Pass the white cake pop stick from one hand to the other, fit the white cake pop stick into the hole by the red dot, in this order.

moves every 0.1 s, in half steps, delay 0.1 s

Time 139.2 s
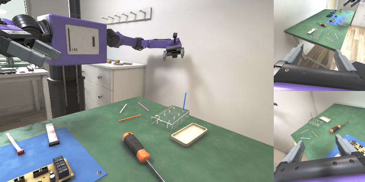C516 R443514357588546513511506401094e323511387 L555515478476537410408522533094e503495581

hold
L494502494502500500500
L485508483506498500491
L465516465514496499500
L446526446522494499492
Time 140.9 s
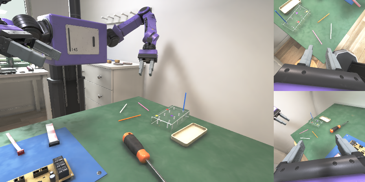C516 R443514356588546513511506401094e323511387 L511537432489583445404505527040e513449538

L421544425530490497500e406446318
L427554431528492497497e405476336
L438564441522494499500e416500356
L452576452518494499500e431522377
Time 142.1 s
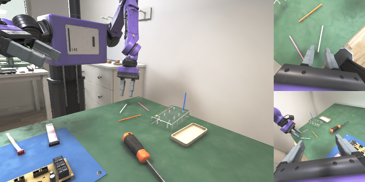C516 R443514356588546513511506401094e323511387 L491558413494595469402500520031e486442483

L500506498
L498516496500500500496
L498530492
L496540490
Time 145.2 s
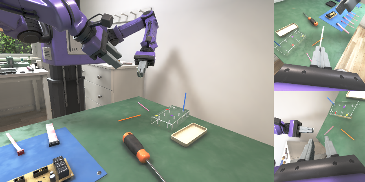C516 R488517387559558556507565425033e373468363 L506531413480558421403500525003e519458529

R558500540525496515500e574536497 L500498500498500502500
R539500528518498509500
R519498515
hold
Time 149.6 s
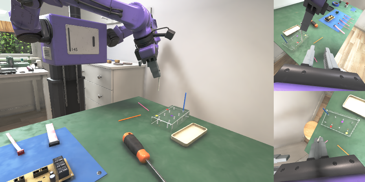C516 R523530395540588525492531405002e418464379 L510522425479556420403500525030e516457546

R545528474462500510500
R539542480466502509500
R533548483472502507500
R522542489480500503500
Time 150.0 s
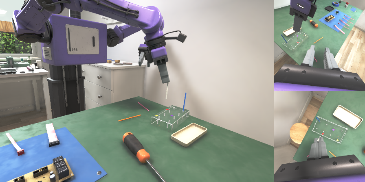C516 R532535390534594504491508401002e430465391 L510522425479556420403500525030e516457546

R514530491488500501500
hold
R500506498498500500500
hold
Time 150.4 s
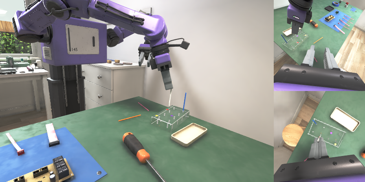C516 R534540389533594497490500400002e434469395 L510522425479556420403500525030e516457546

hold
R500500500
hold
R504506498
R506512498
R506516496
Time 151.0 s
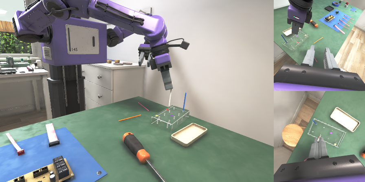C516 R534540389533594497491500400002e434469395 L510522425479556420403500525030e516457546

R504516496
R502516498
R500512500
R500512500
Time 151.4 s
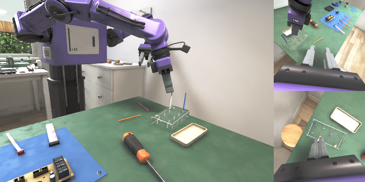C516 R535543388533594497491500400002e435472396 L510522425479556420403500525030e516457546

R500510500
hold
hold
hold
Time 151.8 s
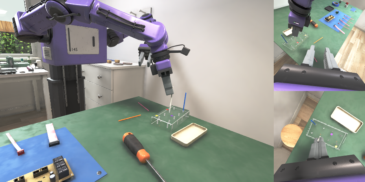C516 R535545388533594497491500400002e436473396 L510522425479556420403500525030e516457546

R498508500
R498516500
R498526500
R500526500
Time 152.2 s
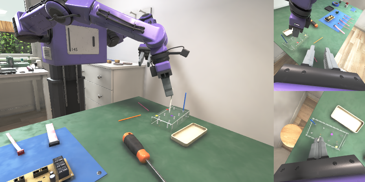C516 R535547388533594497491500400002e436473395 L510522425479556420403500525030e516457546

R500524502
R500518502
hold
hold
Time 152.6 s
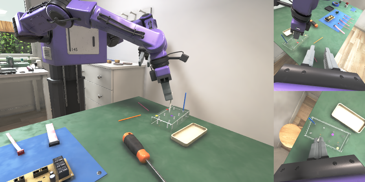C516 R535551388533594497491500400002e436475395 L510522425479556420403500525030e516457546

R500504500
hold
hold
R500504500500500500519
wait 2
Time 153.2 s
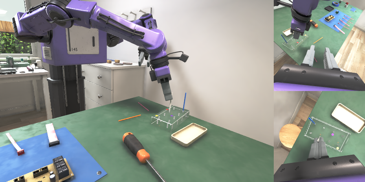C516 R535551388533594497491500400007e436476395 L510522425479556420403500525030e516457546

hold
R500498500500500500505
R498496500
R494484502
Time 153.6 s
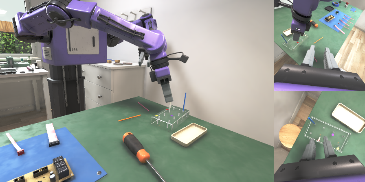C516 R535551388533594497491500400026e436476395 L510522425479556420403500525030e516457546

R488462501e488464498
R478432503
R466404503
R460396502500500500533
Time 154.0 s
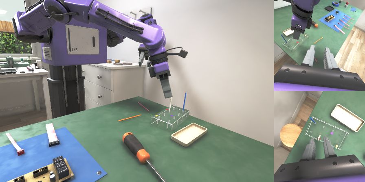C516 R533545389533594497491500400026e434470395 L510522425479556420403500525030e516458546

R464408502 L498498500
R476438503
R490468502
hold
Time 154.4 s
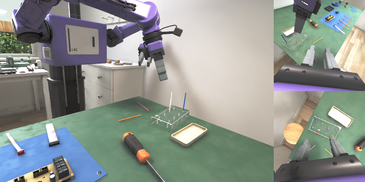C516 R527529389534594497491500400059e427458392 L510522425479556420403500525030e516458546

R500500500
hold
hold
hold
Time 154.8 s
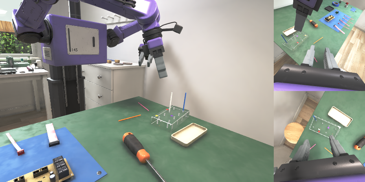C516 R527527389533594497491500400059e426458392 L510522425479556420403500525030e516458546

hold
hold
hold
hold
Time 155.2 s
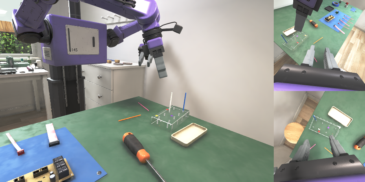C516 R527527389533594497491500400059e426458392 L510522425479556420403500525030e516458546

hold
hold
hold
hold
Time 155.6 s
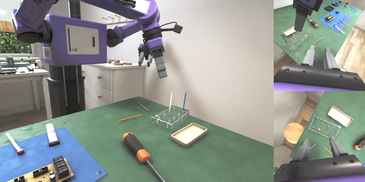C516 R527527389533594497491500400059e426458392 L510522425479556420403500525030e516458546

done
